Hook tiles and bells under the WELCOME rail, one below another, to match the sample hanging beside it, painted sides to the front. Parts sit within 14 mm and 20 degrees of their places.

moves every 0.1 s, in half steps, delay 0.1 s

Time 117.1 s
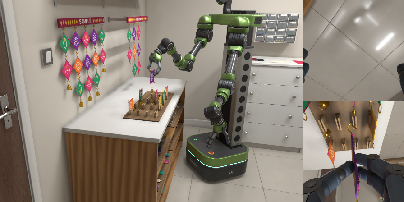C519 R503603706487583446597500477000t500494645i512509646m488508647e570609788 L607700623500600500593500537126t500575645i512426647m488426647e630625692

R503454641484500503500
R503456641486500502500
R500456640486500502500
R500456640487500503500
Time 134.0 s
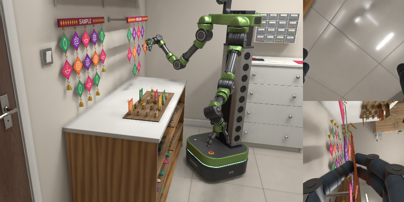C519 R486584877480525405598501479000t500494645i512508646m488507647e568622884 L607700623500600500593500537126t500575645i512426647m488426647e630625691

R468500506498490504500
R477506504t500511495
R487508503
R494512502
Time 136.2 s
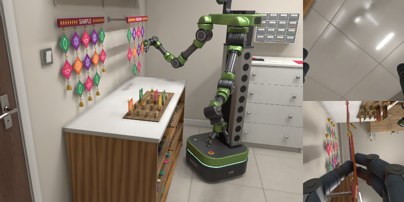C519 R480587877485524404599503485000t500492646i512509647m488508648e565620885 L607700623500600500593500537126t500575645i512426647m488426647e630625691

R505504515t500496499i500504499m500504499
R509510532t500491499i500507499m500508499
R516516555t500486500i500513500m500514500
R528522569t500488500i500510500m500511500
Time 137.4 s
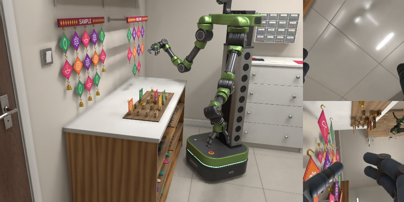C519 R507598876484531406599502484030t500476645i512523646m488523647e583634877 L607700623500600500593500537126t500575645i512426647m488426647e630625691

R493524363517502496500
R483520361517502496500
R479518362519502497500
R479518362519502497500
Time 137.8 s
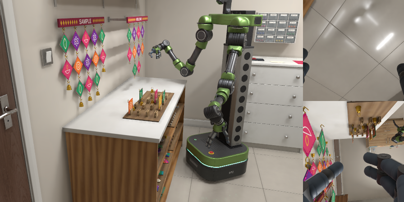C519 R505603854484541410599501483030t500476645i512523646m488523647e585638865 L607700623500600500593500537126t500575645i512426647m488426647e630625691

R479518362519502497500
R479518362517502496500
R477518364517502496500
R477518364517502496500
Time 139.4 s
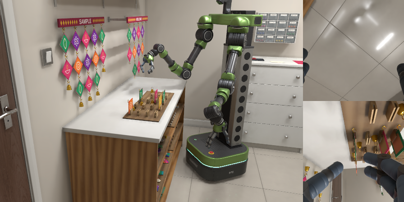C519 R489617761486576436598500479030t500476645i512523646m488523647e571630822 L607700623500600500593500537126t500575645i512426647m488426647e630625691

R477518364517502496500
R478522368519502497500
R481534384517502498500
R485548407517502498500
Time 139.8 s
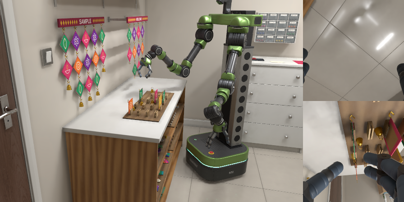C519 R484621739488582444598499478030t500476645i512523646m488523647e566621807 L607700623500600500593500537126t500575645i512426647m488426647e630625691

R491554441513502497500
R496548471509502498500
R498532491
hold
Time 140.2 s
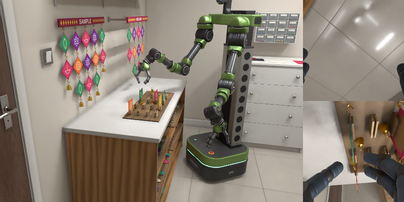C519 R483630728489586451597499477030t500476645i512523646m488523647e566618803 L607700623500600500593500537126t500575645i512426647m488426647e630625691

R500504503
hold
hold
hold
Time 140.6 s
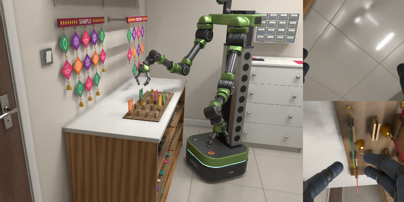C519 R483631728489586451597500477030t500476645i512523646m488523647e566618803 L607700623500600500593500537126t500575645i512426647m488426647e630625691

hold
hold
R500498506
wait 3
R503508503t500503501i500497501m500495500
R503522503t500504501i500496501
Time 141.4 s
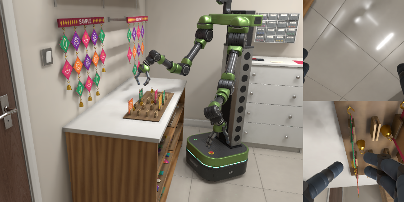C519 R482631729489586451597500477030t500476645i512523646m488523647e566619803 L607700623500600500593500537126t500575645i512426647m488426647e630625691

R503538503t500505500i500496500m500494500
R501550504t500506500i500494500m500494500
R501558504t500506500i500494500m500494500
R501558504t500506500i500495500m500494500
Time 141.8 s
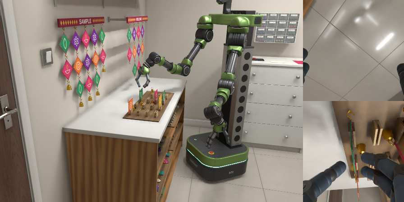C519 R483638729489586451597500477018t500482646i512518647m488516647e568621805 L607700623500600500593500537126t500575645i512426647m488426647e630625691

R501550504t500506500i500494500m500494500
R503542503t500506500i500494500m500494500
R503524503t500506500i500494500m500494500
Rt500506500i500494500m500494500
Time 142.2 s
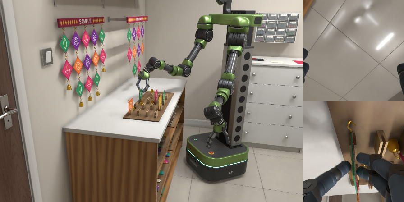C519 R483646729489586451597500477004t500489646i512511647m488509647e570623806 L607700623500600500593500537126t500575645i512426647m488426647e630625691

Ri500494500
Rt500504498i500498499m500496498
Rt500508495i500495497m500493496
R500498503t500513493i500491495m500490495
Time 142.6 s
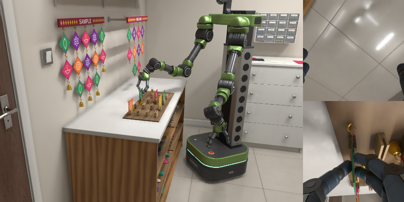C519 R483647729489586451597500477000t500492646i512508647m488507647e570623806 L607700623500600500593500537126t500575645i512426647m488426647e630625691

R500484503t500513493m500490495
R500464503i500491496m500489495
R501432502t500512494
R501404502
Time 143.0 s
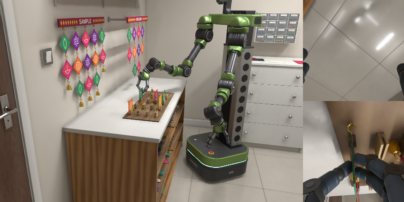C519 R483644729489586451597500477000t500493645i512507646m488507647e569622805 L607700623500600500593500537126t500575645i512426647m488426647e630625691

R501380502
R501366504
R503360516
R505366533
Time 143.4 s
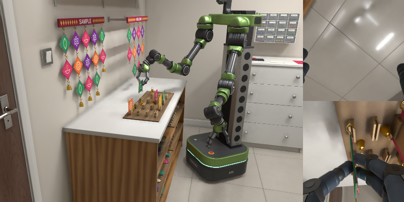C519 R483625729488586451597500477000t500493645i512507646m488507647e564616802 L607700623500600500593500537126t500575645i512426647m488426647e630625691

R511398570493500501500
R517436605487500503500
R520472633480500504500
R522492645480500504500
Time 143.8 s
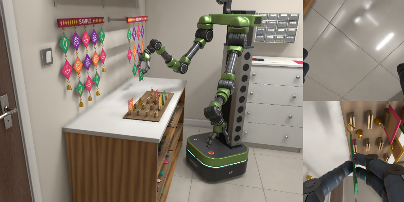C519 R484609741487584447597500477000t500493645i512507646m488507647e562618808 L607700623500600500593500537126t500575645i512426647m488426647e630625691

R522500648480500504500
R524504646480500504500
R524504646480500504500
R524504646481498503500
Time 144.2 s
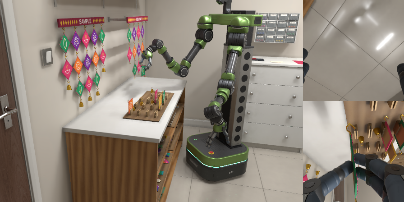C519 R488608764485577438597500476000t500493645i512507646m488507647e568629824 L607700623500600500593500537126t500575645i512426647m488426647e630625691

R524504646481498503500
R522504648481498503500
R522504648480500504500
R522504648481500506500
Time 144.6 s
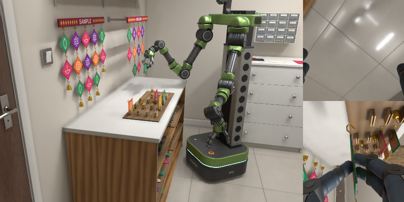C519 R491609788484569429597500477000t500493645i512507646m488507647e575635838 L607700623500600500593500537126t500575645i512426647m488426647e630625691

R524504646481500506500
R524506646480500504500
R524504646480500504500
R524506646481500503500
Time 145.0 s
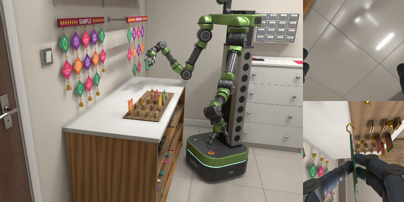C519 R495609813482560422597500477000t500493645i512507646m488507647e583639849 L607700623500600500593500537126t500575645i512426647m488426647e630625691

R522504645483500504500
R522506645481500503500
R522504645480500504500
R524504646480500504500
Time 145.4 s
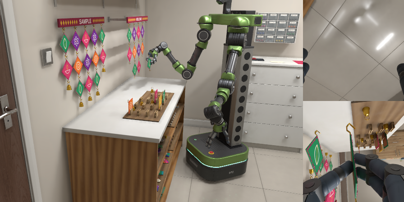C519 R499610836480551416597500477000t500493645i512507646m488507647e587640858 L607700623500600500593500537126t500575645i512426647m488426647e630625691

R521506646481500506500
R514510644481500506500
R493520633478500506500
R471532616478498506500
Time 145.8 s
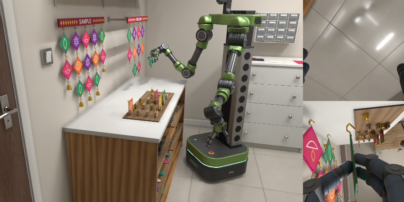C519 R501611860479540411597500477000t500493645i512507646m488507647e588638867 L607700623500600500593500537126t500575645i512426647m488426647e630625691

R446542587480500504500
R432548562483500504500
R434544536487500503500
R448534519491500502500
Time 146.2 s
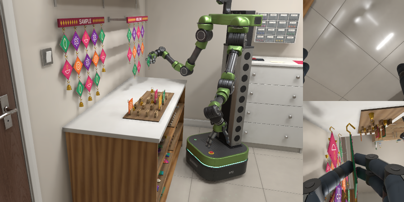C519 R493618875479529407597500478000t500493645i512507646m488507647e583635873 L607700623500600500593500537126t500575645i512426647m488426647e630625691

R468520509
hold
Rt500511495
R503498500500502500500
